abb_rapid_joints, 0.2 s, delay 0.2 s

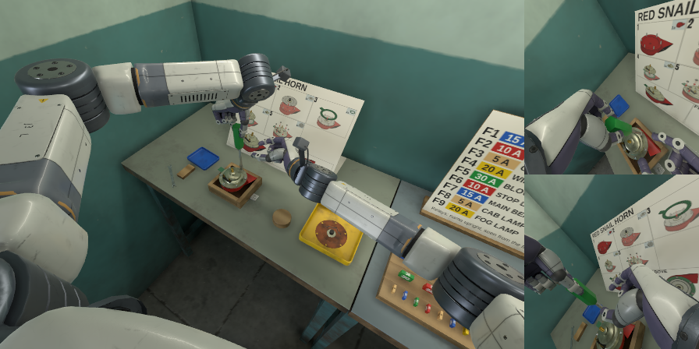R joints 58 2 -83 68 1 -14 138, 606 257 164, -3 95 -31, 100 3 0, 23, tips 15 21 124, 16 73 126, 7 44 74, -10 40 66, -22 39 59. L joints 91 47 -96 94 56 -100 110, 604 328 212, -2 1 -100, -43 -90 0, 13, tips 18 -24 124, 18 -59 126, 7 -45 62, -10 -43 56, -22 -42 51. Torso joints 776. Base. Head 24 48. Camera 122 32 646, 61 27 -74, 41 -91 0
T_ROB_R: MoveAbsJ [58.2,2.0,-82.9,67.6,1.3,-14.1,138.5], vmax, fine, tool0;
T_ROB_R: g_MoveTo 22.6;
T_ROB_R: Set_thumb [14.7,20.6,124.0];
T_ROB_R: Set_index [15.7,72.8,125.8];
T_ROB_R: Set_middle [6.6,43.8,73.6];
T_ROB_R: Set_ring [-9.8,40.2,65.8];
T_ROB_R: Set_little [-21.6,39.3,59.2];
T_ROB_L: MoveAbsJ [90.5,46.5,-95.6,93.8,55.8,-99.6,109.9], vmax, fine, tool0;
T_ROB_L: g_MoveTo 13.2;
T_ROB_L: Set_thumb [17.6,-24.1,124.3];
T_ROB_L: Set_index [17.9,-59.4,126.1];
T_ROB_L: Set_middle [6.7,-45.2,62.3];
T_ROB_L: Set_ring [-9.9,-43.1,56.2];
T_ROB_L: Set_little [-21.7,-41.8,50.8];
Set_torso [775.8];
Set_base [0.0,0.0,0.0];
Set_head [24.0,48.0];

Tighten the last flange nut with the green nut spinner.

T_ROB_R: g_MoveTo 22.8;
T_ROB_R: Set_thumb [14.8,20.6,124.0];
T_ROB_R: Set_middle [6.6,43.8,73.8];
T_ROB_R: Set_little [-21.4,39.3,59.2];
T_ROB_L: MoveAbsJ [90.3,46.5,-95.6,93.7,55.7,-99.4,110.0], vmax, fine, tool0;
T_ROB_L: g_MoveTo 0.0;
T_ROB_L: Set_thumb [20.1,-44.2,118.5];
T_ROB_L: Set_index [18.8,-39.5,118.6];
T_ROB_L: Set_middle [6.6,-45.3,62.4];
T_ROB_L: Set_ring [-10.0,-43.0,56.0];
T_ROB_L: Set_little [-21.4,-41.8,50.7];
Set_head [23.9,48.0];
